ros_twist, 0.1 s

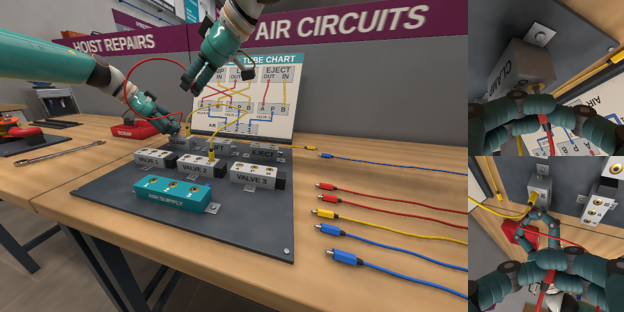R 600 95 1043, 40 63 -67, -92 25 -31, 0, tips 0 -8 130, 12 0 128, -12 13 131. L 706 187 917, 37 -61 -70, 93 28 25, 0, tips 0 9 130, 12 -1 127, -12 -12 133. Base. Head 0 26. Camera 200 0 1060, 90 0 -43, 0 -100 0

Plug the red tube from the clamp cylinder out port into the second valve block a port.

right_twist: {linear: {x: 0.000, y: 0.000, z: 0.000}, angular: {x: 0.00, y: 0.00, z: 0.00}}
right_gripper: {position: 0.000}
right_thumb: {thumb_x: 0.000, thumb_y: 0.000, thumb_z: 0.000}
right_index: {index_x: 0.000, index_y: 0.000, index_z: 0.000}
right_middle: {middle_x: 0.000, middle_y: 0.000, middle_z: 0.000}
left_twist: {linear: {x: 0.000, y: 0.008, z: -0.009}, angular: {x: 0.00, y: 0.00, z: 0.00}}
left_gripper: {position: 0.000}
left_thumb: {thumb_x: 0.000, thumb_y: 0.000, thumb_z: 0.000}
left_index: {index_x: 0.000, index_y: 0.000, index_z: 0.000}
left_middle: {middle_x: 0.000, middle_y: 0.000, middle_z: 0.000}
cmd_vel: {linear: {x: 0.000, y: 0.000}, angular: {z: 0.00}}
head: {pan: 0.00, tilt: 0.00}
